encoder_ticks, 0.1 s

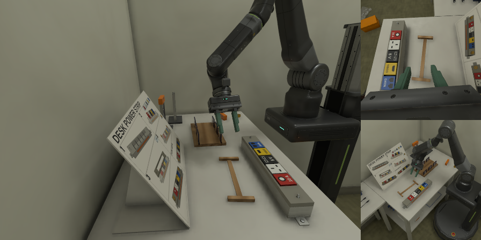R joints -18 39 93 51 51 70, 475 232 140, -6 61 -79, 100 7 -1, 46. Torso joints 489. Base. Camera 651 807 418, -1 -93 -37, -100 3 -6
1843,2497,3102,2623,2627,2844,46,489,0,0,2048

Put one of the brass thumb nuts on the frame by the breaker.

1898,2513,3022,2527,2702,2883,46,489,0,0,2048
